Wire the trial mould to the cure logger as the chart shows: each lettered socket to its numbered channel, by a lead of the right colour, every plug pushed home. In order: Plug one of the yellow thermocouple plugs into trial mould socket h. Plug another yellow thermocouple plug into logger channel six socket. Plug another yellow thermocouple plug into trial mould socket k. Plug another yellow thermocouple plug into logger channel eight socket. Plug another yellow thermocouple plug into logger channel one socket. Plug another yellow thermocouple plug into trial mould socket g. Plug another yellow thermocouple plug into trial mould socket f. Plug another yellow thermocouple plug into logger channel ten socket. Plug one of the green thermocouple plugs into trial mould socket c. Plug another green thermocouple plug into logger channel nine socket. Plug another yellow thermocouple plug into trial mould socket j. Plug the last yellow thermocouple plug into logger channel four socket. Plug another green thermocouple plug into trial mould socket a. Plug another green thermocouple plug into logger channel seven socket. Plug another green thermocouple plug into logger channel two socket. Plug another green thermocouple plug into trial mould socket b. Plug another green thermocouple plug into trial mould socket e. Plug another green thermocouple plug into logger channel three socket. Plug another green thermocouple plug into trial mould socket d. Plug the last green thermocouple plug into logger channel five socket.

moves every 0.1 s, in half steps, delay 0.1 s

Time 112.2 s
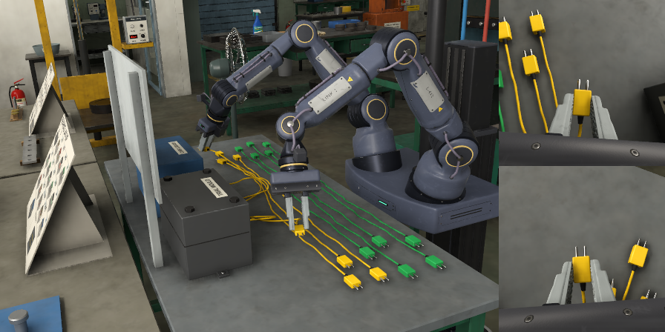C520 R455632673459587529557499582021e543543684 L519631519498586450400500504021e586541566

R523486417498466499500 L449488583500538500500
R522488419500466500500 L450492580500538500500
R522490419500466500500 L451496578500538500500
R522494419500466500500 L453498574500538500500e491504507
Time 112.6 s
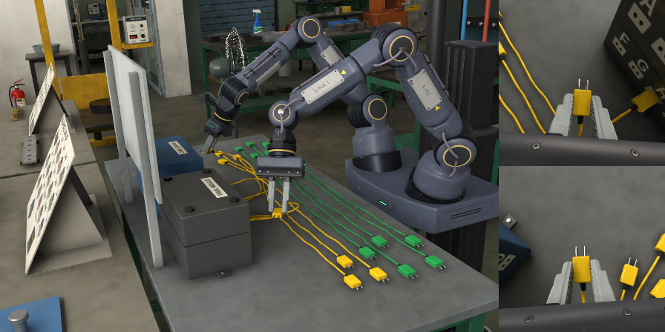C520 R460630656453587518534499594021e546541682 L508629536485587452405501532021e585540570

R519496422500464500500 L455500568501538503500
R518498425500464500500 L456502558501538503500
R516500429498464499500 L459506553500540500500
R513502437498466499500 L463506546500538500500
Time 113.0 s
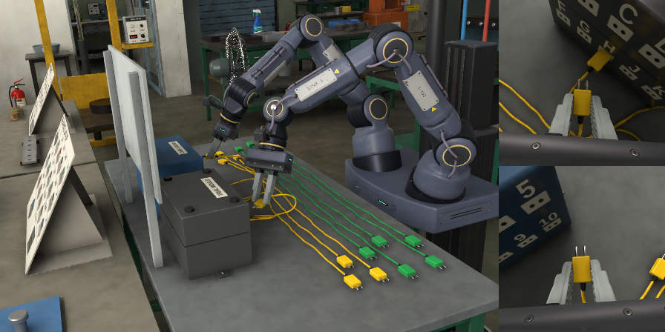C520 R463629641451587507512499599021e546541681 L499629549473587458416500554021e584541571

R509504442499466502500 L466508538502538501500
R507506447499466502500 L470508529502538501500
R503506452500464500500 L473510522500538500500
R500508460500466500500 L475512516500538500500
